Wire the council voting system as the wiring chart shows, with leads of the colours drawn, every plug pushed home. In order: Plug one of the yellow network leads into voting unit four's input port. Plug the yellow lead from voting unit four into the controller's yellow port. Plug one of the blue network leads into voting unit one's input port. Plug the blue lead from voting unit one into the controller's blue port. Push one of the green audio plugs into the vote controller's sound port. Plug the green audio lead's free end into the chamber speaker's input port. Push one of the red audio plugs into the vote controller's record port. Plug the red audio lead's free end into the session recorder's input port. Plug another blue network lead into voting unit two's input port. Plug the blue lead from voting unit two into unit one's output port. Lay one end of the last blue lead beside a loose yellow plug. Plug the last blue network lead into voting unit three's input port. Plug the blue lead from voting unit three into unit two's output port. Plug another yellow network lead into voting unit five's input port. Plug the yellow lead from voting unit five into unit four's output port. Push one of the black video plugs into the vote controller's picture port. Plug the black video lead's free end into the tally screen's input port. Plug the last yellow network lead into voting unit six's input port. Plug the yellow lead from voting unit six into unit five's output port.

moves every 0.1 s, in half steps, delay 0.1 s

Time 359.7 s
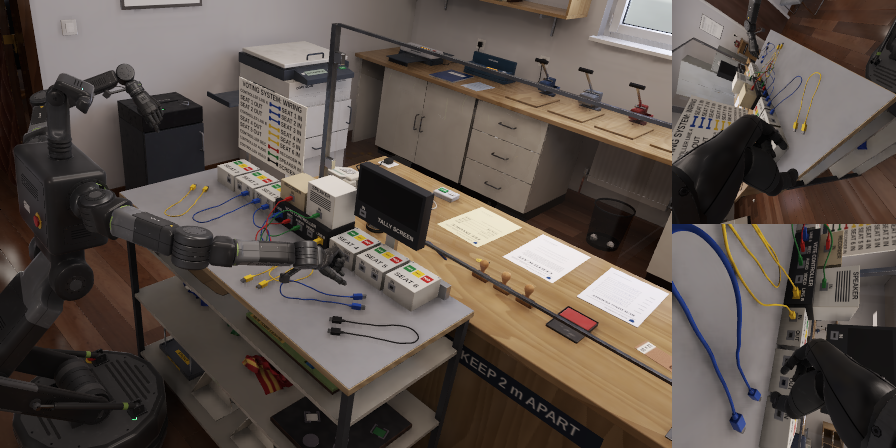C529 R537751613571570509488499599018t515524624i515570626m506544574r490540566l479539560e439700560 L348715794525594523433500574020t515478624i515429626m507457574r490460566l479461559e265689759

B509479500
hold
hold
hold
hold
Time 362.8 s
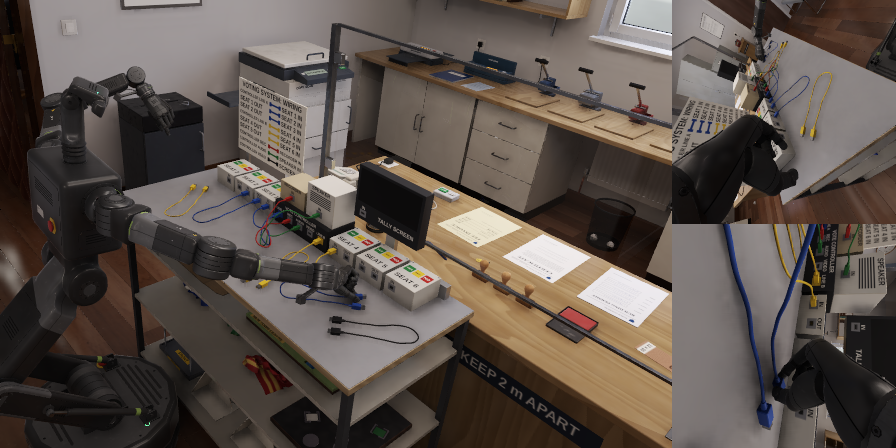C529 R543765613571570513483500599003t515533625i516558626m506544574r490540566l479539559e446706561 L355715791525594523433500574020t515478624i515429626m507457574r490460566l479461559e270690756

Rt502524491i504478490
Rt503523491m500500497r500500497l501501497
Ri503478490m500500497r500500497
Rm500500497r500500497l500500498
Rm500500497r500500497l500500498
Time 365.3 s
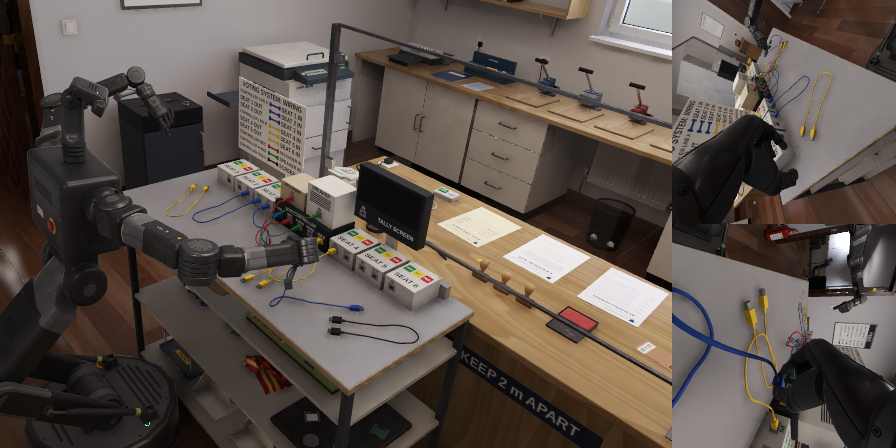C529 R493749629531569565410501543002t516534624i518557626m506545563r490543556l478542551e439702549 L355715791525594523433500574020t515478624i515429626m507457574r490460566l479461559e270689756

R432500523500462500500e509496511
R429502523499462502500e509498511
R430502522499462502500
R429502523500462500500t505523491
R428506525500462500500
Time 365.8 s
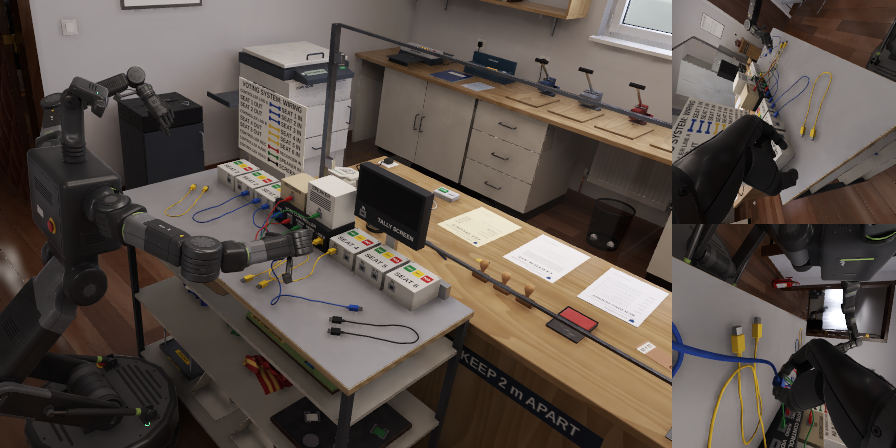C529 R475750635508570571401500511002t516534624i518557626m506545563r490543556l478542551e440701552 L355715791525594523433500574020t515478624i515429626m507457574r490460566l479461559e270690756

R424510527500462500500
R424518527500464500500
R435536522500466500500
R451552517500468503500
R474556509500478503500
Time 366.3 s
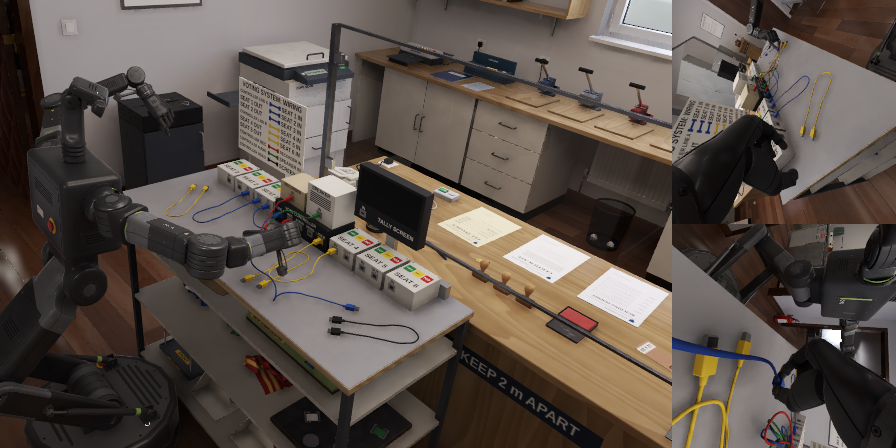C529 R457755642486570570402501480002t516534624i518557626m506545563r490543556l478542551e444702558 L355715791526594523433500574020t515478624i515429626m507457574r490460566l479461559e270690756

R490548503
R498532499
R500516497
Rt506523491
R500500500
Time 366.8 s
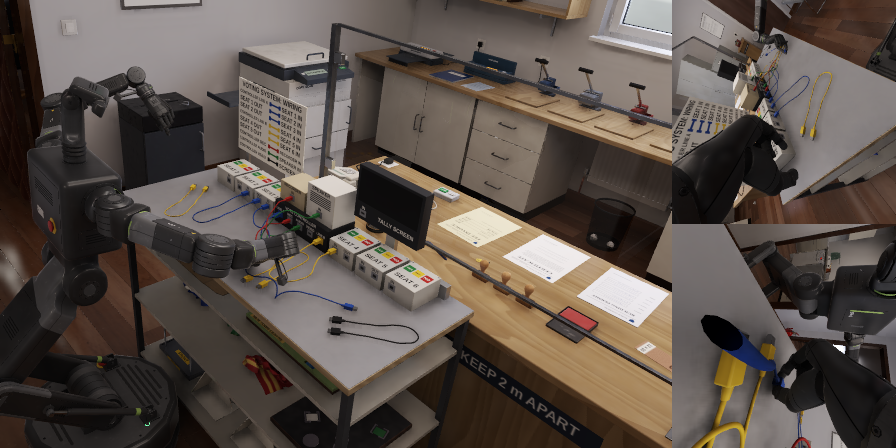C529 R454765643480569569404500473002t516534624i518557626m506545563r490543556l478542551e445704561 L355715791526594523433500574020t515478624i515429626m507457574r490460566l479461559e270690756

hold
hold
hold
Rt503515495i501485494
Rt501504499i500496499
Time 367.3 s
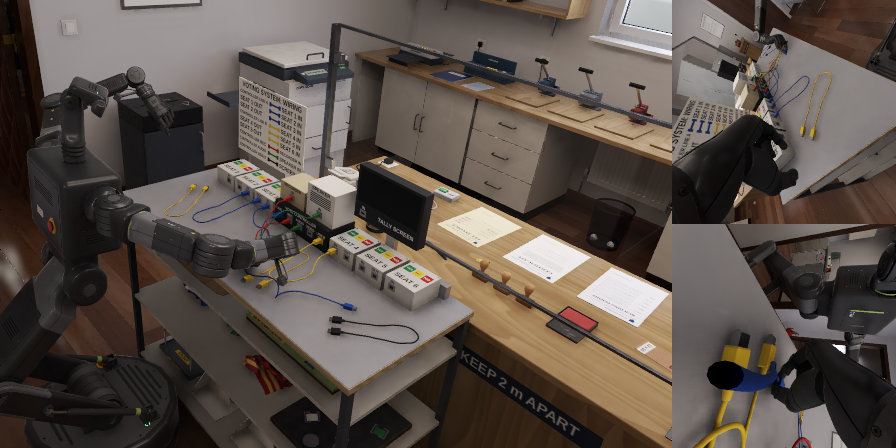C529 R454765643480569569404500473002t518534624i518557626m506545563r490543556l478542551e445704561 L355715791526594523433500574020t515478624i515429626m507457574r490460566l479461559e270690756

Rt500499500i500501500
Rt500499500i500501500
Rt500498500i500501500
Rt500498500i500502500
Rt500494500i500508500m500500502r500499502l500499501
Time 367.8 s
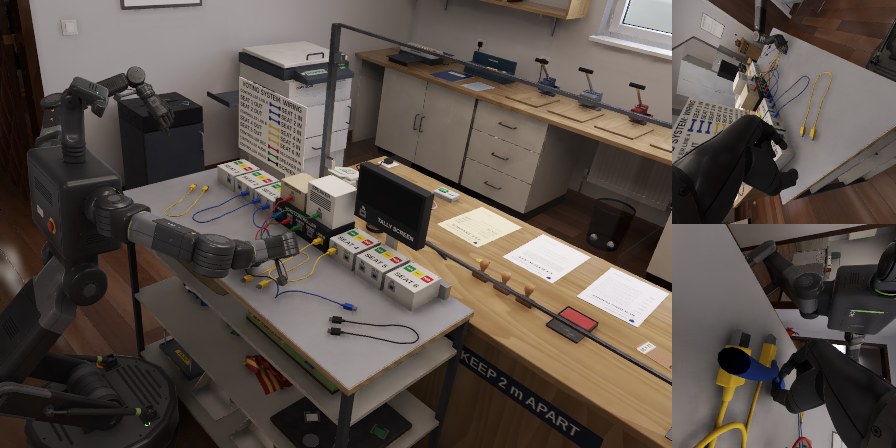C529 R455765643481569569404500473007t517530625i518560626m506545563r490543556l478542551e445704561 L355715791526594523433500574020t515478624i515429626m507457574r490460566l479461559e270690756

Rt499489500i499516499m500499506r500496504l501497503
Ri498516499m500500506r500499505l500499504
Rt498495500i497510499m500500506r500499503l500499503
R498498499t499500500i499500500m500499505r500501504l501499505
Rm500499504
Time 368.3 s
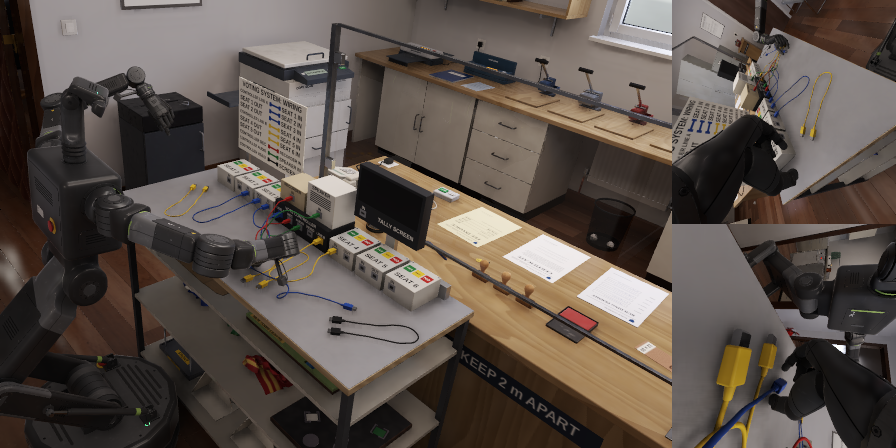C529 R454765643481569569404500473024t515521625i515576625m506544572r490541561l478539556e446704561 L355715791526594523433500574020t515478624i515429626m507457574r490460566l479461559e270690756

Ri500497501r500501503l501500504
Rm500500501r500500502
R498494499l500500501e500490500
R498478499r500499501
R498462499r500499501
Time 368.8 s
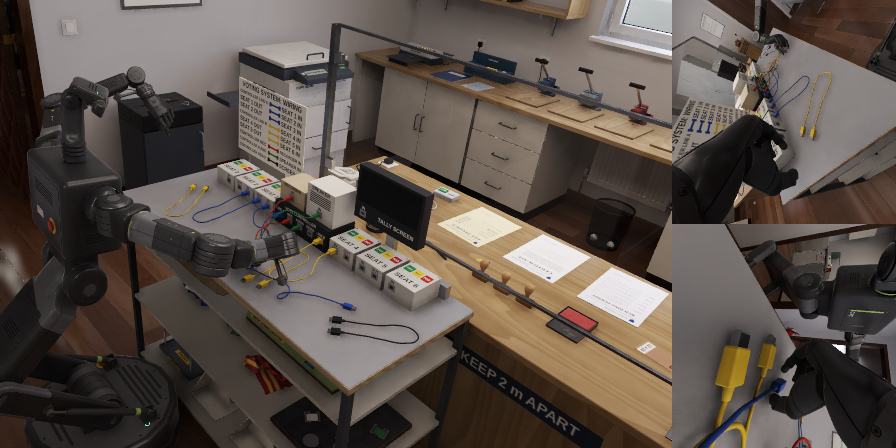C529 R454763643481569569404500473022t515521625i515573626m506543574r490541565l479539560e445703561 L355715791526594523433500574020t515478624i515429626m507457574r490460566l479461559e270690756

R500456497
R500458497
R500470497
R498482499
R498494499500498500500
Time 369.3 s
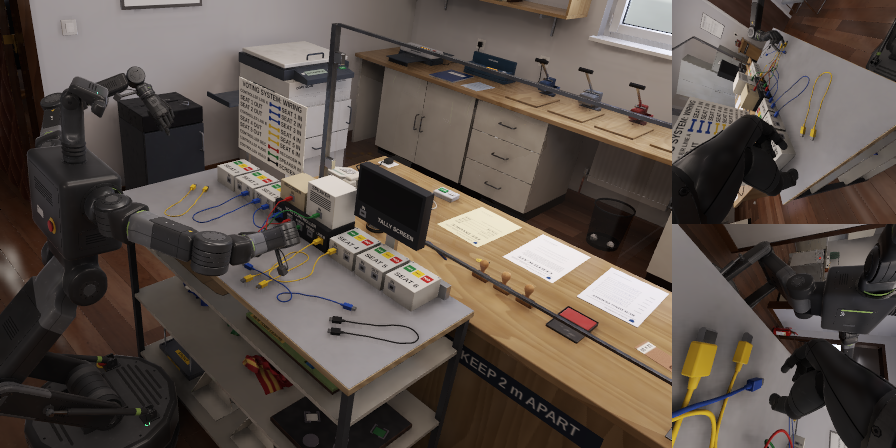C529 R454755642481570569404500473022t515521625i515573626m506543574r490540566l479539560e444701559 L355715791526594523433500574020t515478624i515429626m507457574r490460566l479461559e270690756

hold
hold
R500498500
Rt500502500i500497500
R506492495500506500500t500504499i500495499
R518486488500514500500t500501500i500498500
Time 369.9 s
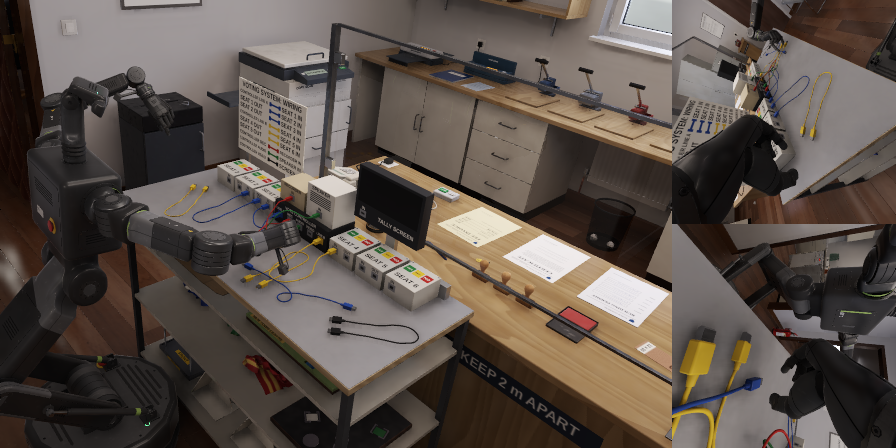C529 R455755642481570569404500474019t516523624i515571626m506543574r490540566l479539560e444701559 L355715791526594523433500574020t515478624i515429626m507457574r490460566l479461559e270690756

R528476481500524500500t500503499i500495499
R537470475500530500500t500499500i500499500
R541466473501534498500t499500500
R543468474501538498500
R542470476500538500500
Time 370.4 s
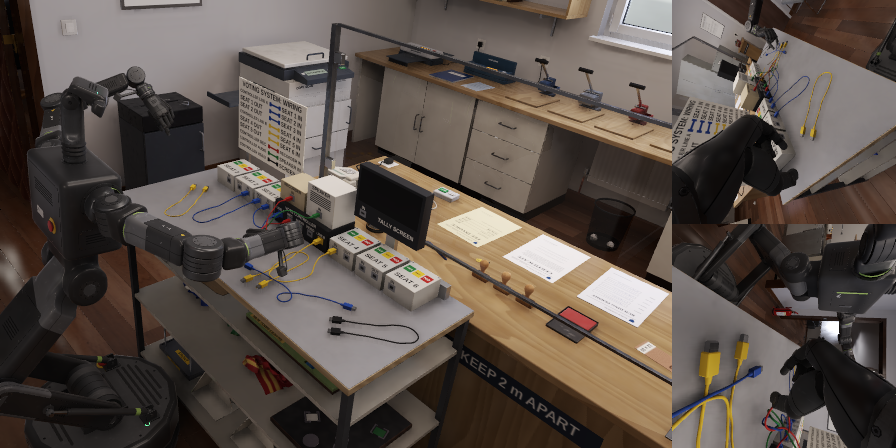C529 R465748637500569572400500500017t515524624i515569625m506543574r490540566l479539560e439701550 L355715791526594523433500574020t515478624i515429626m507457574r490460566l479461559e270690756

R541472477500538500500
R539476476500538500500
R539478476500540500500
R540480479500540500500
R540482479500540500500
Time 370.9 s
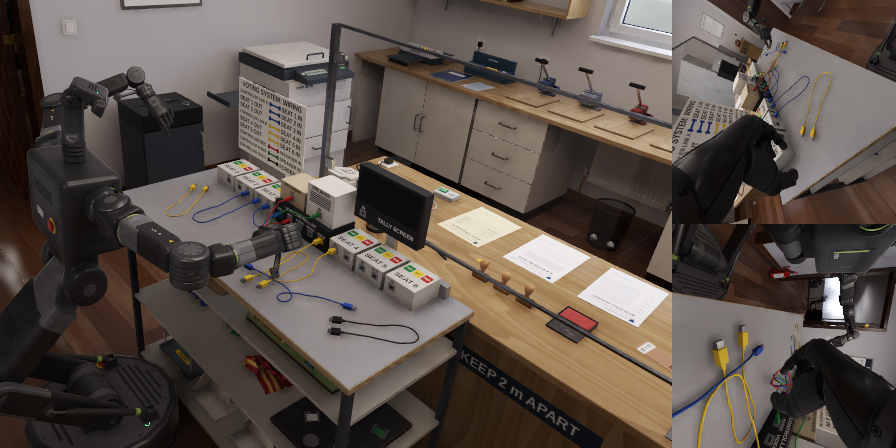C529 R477742631524570568406500533017t515524624i515569625m506543574r490540566l479539560e433702542 L355715791526594523433500574020t515478624i515429626m507457574r490460566l479461559e270690756

R538486478500538500500
R540488479501538498500
R540490479501538498500
R540492479500540500500
R538492481500540500500
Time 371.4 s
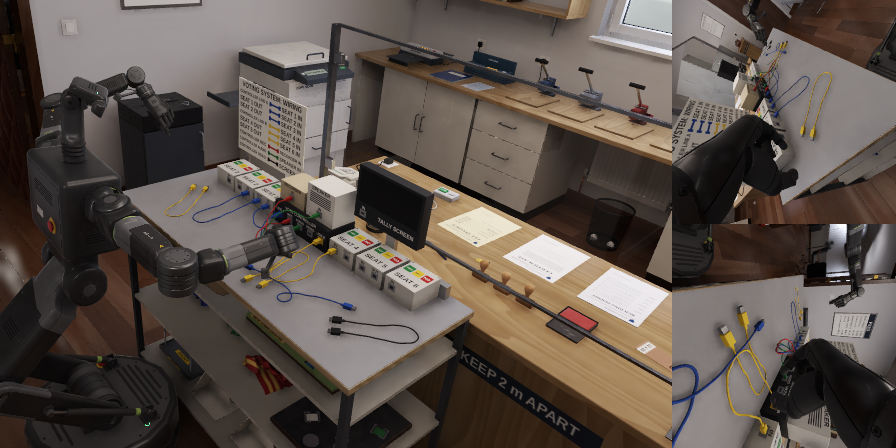C529 R489740625547570554425500566017t515524624i515569625m506543574r490540566l479539560e428703537 L355715791526594523433500574020t515478624i515429626m507457574r490460566l479461559e270690756

R538494481500538500500
R538496481501538498500
R541498480501538498500
R540500482498540499500
R541502480498540499500
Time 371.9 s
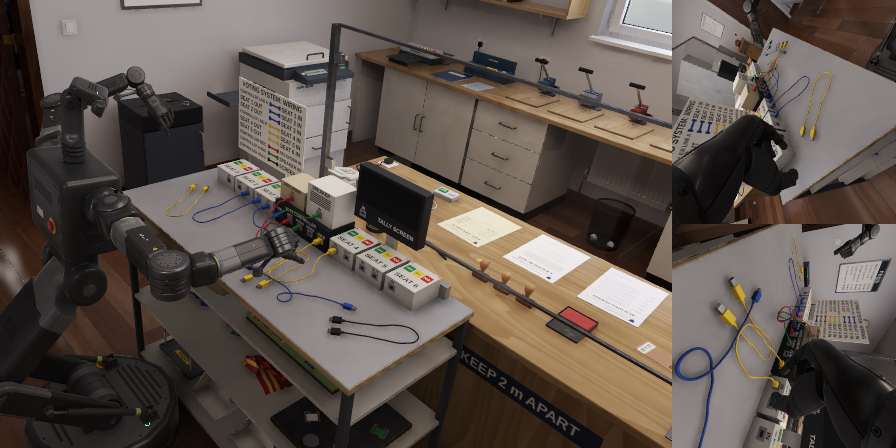C529 R499739619562570537448500586017t515524624i515569625m506543574r490540566l479539560e424703534 L355715791526594523433500574020t515478624i515429626m507457574r490460566l479461559e270690756

R540502482500538500500
R543502481500538500500
R543504481500540500500
R543506481500540500500
R543506481501538498500
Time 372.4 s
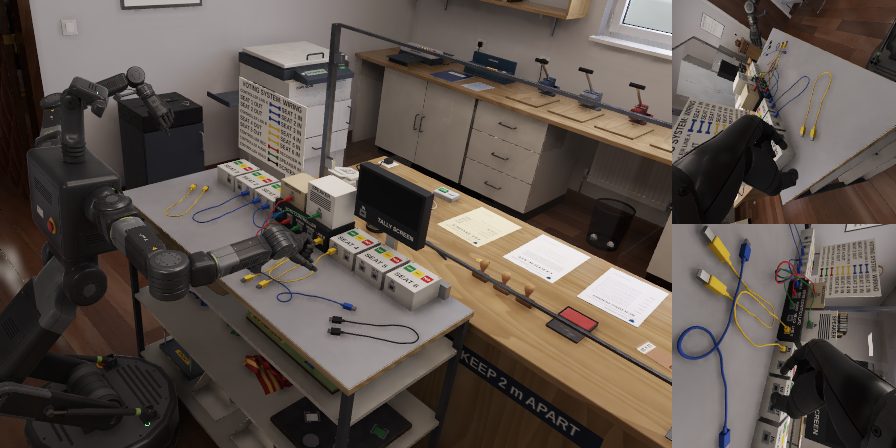C529 R511741613571570512484500599017t515524624i515569625m506543574r490540566l479539560e425703534 L355715791526594523433500574020t515478624i515429626m507457574r490460566l479461559e270690756

R546508481500538497500
R546512481498538499500
R548512480500540500500
R551516480500540500500
R552518478501540498500
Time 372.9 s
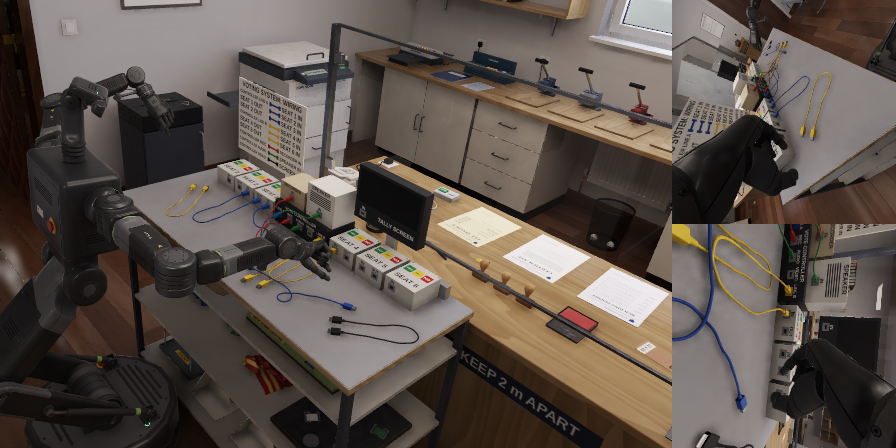C529 R523744608571570490514500599017t515524624i515569625m506543574r490540566l479539560e429702538 L355715791526594523433500574020t515478624i515429626m507457574r490460566l479461559e270690756

R553524477500538500500
R552526476500538500500
R545532478498530499500
R536538481498518499500e521500522
R521534488e514500515
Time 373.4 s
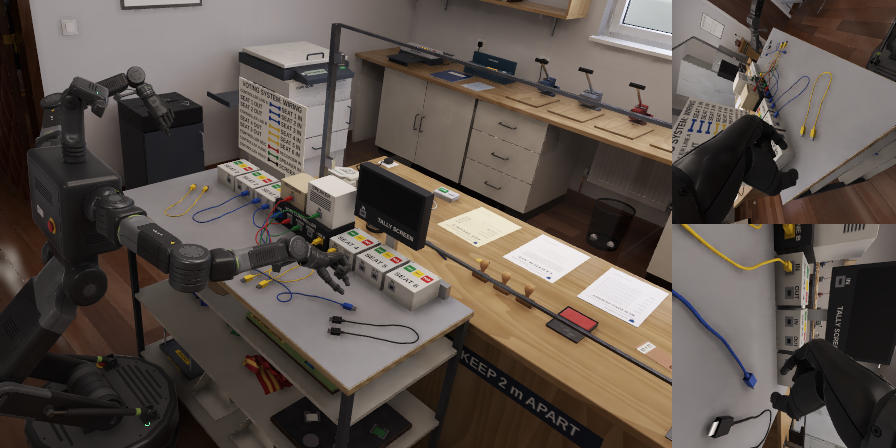C529 R535752602566570471540500592017t515524624i515569625m506543574r490540566l479539560e435703545 L355715791525594523433500574020t515478624i515429626m507457574r490460566l479461559e270689756

R509522494e507498507
hold
R497500500
R497498500
hold
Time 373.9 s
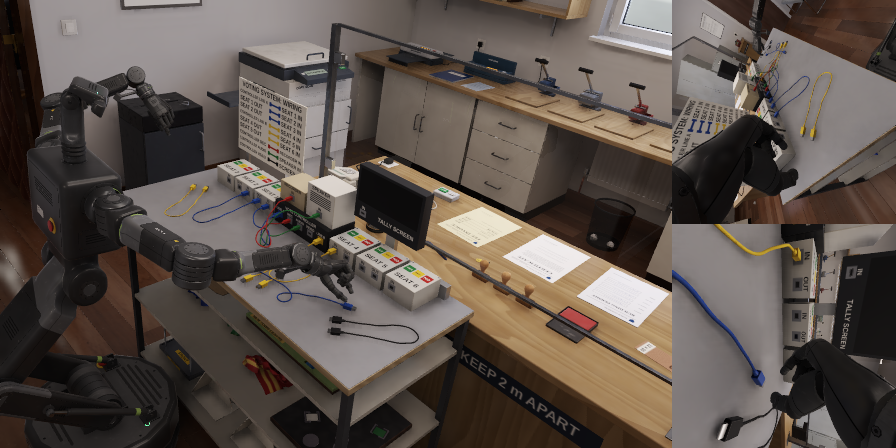C529 R536755601566569471541500591017t515524624i515569625m506543574r490540566l479539560e436703546 L355715791526594523433500574020t515478624i515429626m507457574r490460566l479461559e270689756

hold
R497512500500498500500
R497528500501496498500
R497540500501496498500
R498540499500496500500
R498530499
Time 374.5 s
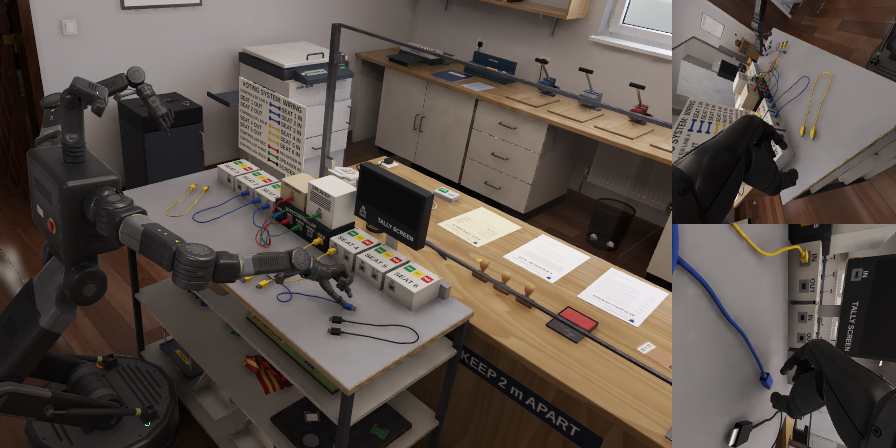C529 R536761601567569472539499592017t515524624i515569625m506543574r490540566l479539560e437704547 L355715791526594523433500574020t515478624i515429626m507457574r490460566l479461559e270689756

R498518499
hold
R499500502
hold
hold
hold
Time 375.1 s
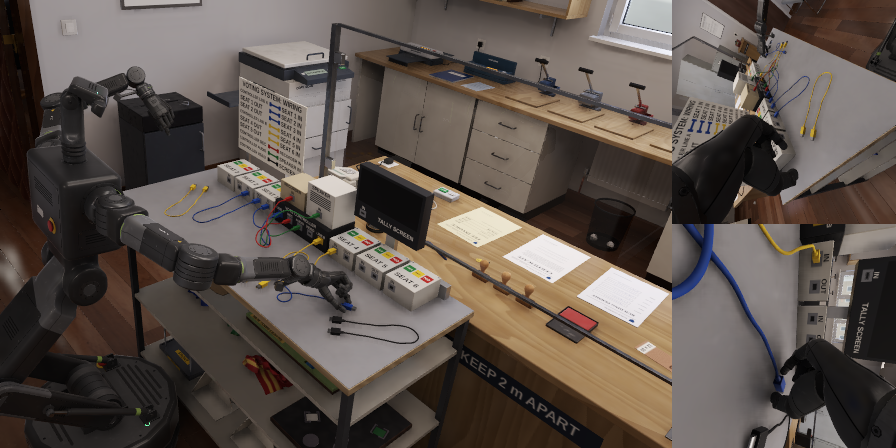C529 R536765601567569473538500592017t515524624i515569625m506543574r490540566l479539560e437704547 L355715791525594523433500574020t515478624i515429626m507457574r490460566l479461559e270689756

Rt500504500i499495500
hold
Rt500504500i500495500
Rt500504500i501494500
Rt500504500i501494500
Rt500504500i501494500
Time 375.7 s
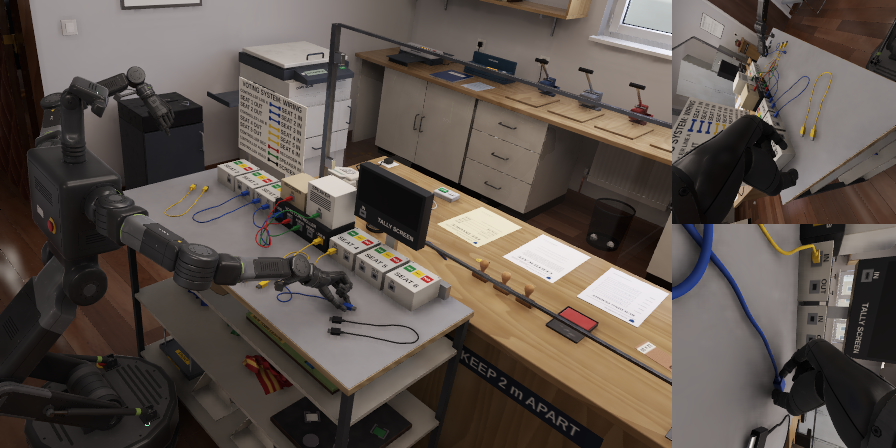C529 R536765601567569473538500593007t515530624i516561626m506543574r490540566l479539560e437704547 L355715791526594523433500574020t515478624i515429626m507457574r490460566l479461559e270689756

Rt500504500i500494500
Rt501504499i501494498
Rt501512496i502487495m500500498r500500498l500500498
Rt502521492i504480490m500500497r500500497l501500497
Rt502523492i504479491m500500497r500500497
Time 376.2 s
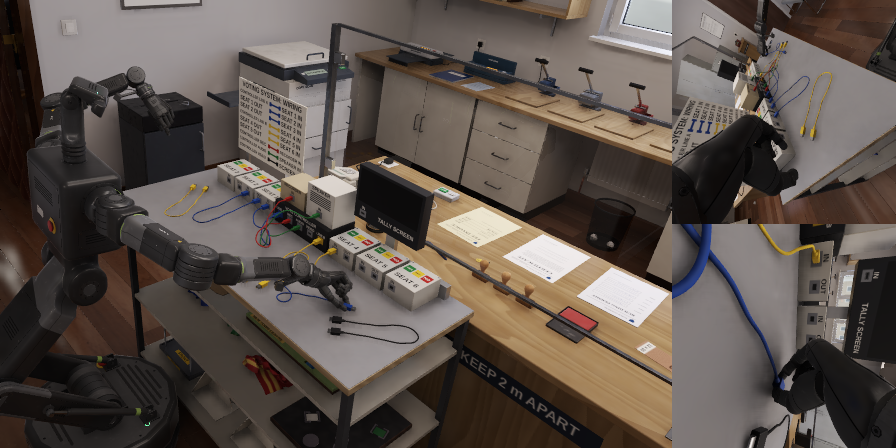C529 R536765601567569473538500593004t515532624i516557625m506543572r490540564l479539558e437704547 L355715791525594523433500574020t515478624i515429626m507457574r490460566l479461559e270689756

Ri503479491m500500497r500500497l501501497
Rm500500497r500500497
Rt503522492m500500497r500500497l500500498
R497504498t506522492i498479490m500500497r500500497l500500498
R497498498
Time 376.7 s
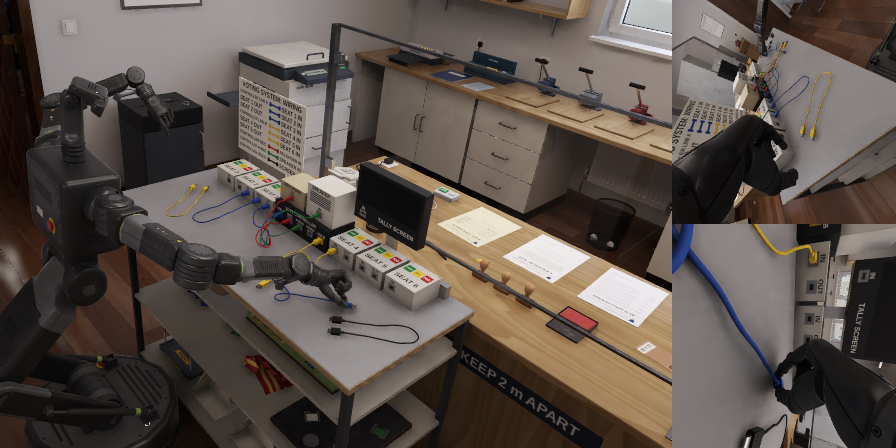C529 R536764602567569473538499593001t510534623i522556625m506544567r490540559l479540554e437704547 L354715791526594523433500574020t515478624i515429626m507457574r490460566l479461559e270689756

R496484499t510521492m500500497r500501497l500501498
R493464503
R492458501i503480491m500501497l500501498
R492458501r499501499l500501499
R493464503
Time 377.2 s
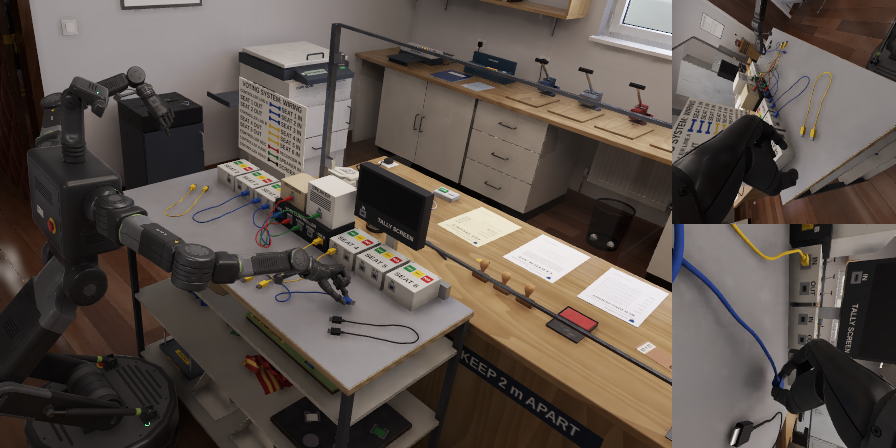C529 R534757602567569473538500593004t517532624i519557625m506544563r490541556l478541551e435703545 L355715791526594523433500574020t515478624i515429626m507457574r490460566l479461559e270689756

R494476501
R497484500
Ri501478491r500501499
hold
hold
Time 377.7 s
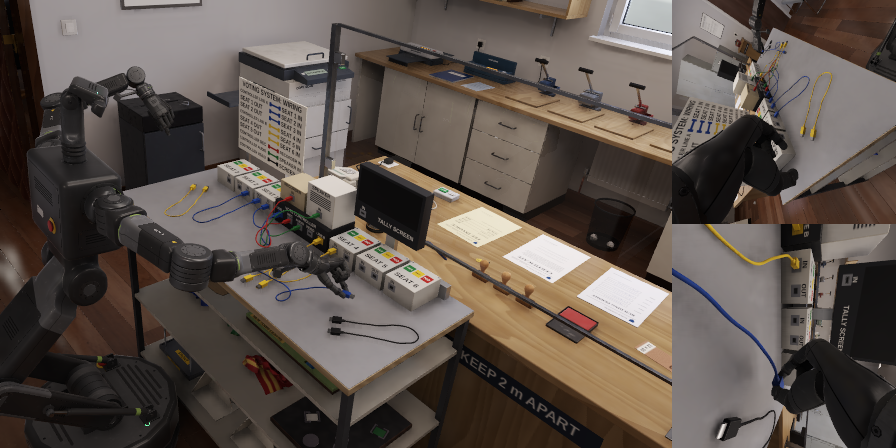C529 R534754602567569473538500593003t518533624i516558626m506545563r490542556l478541551e435703544 L355715791526594523433500574020t515478624i515429626m507457574r490460566l479461559e270689756

hold
hold
Rt501522492i504478490
hold
R496486499498496496500
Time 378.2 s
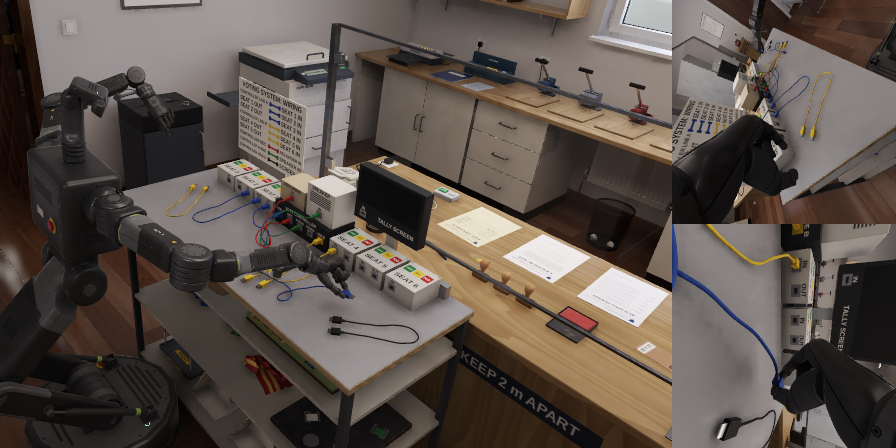C529 R534754602567569473538500593003t518533624i519557626m506544563r490543556l478541551e435703544 L355715791525594523433500574020t515478624i515429626m507457574r490460566l479461559e270689756

R491472499496492492500
R485454497493488485500
R480444498493486483500
R473430496491482479500
R470418498489478475500
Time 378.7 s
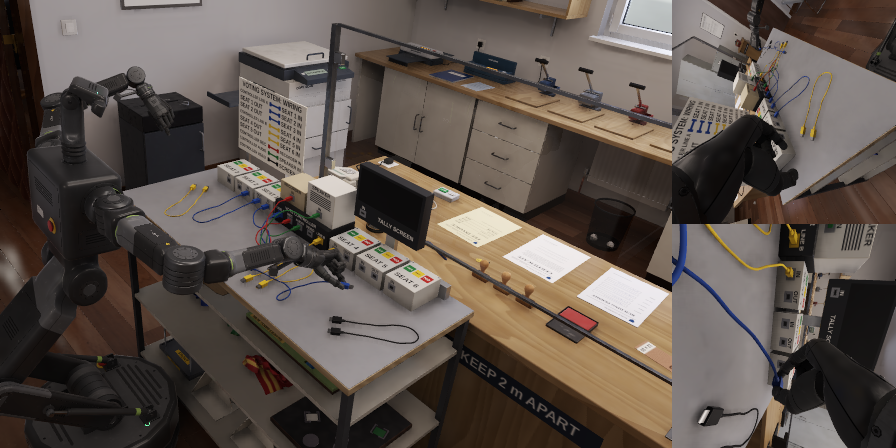C529 R530742602578559477528501596003t516533624i520557626m506545563r490543556l478541551e430702539 L355715791525594523433500574020t515478624i515429626m507457574r490460566l479461559e270689756

R467414498487476473500
R466414500485476472500e464508467
R466416500485476472500e467510471
R466416503488476472500e469510475
R463412503491478474500t505522492
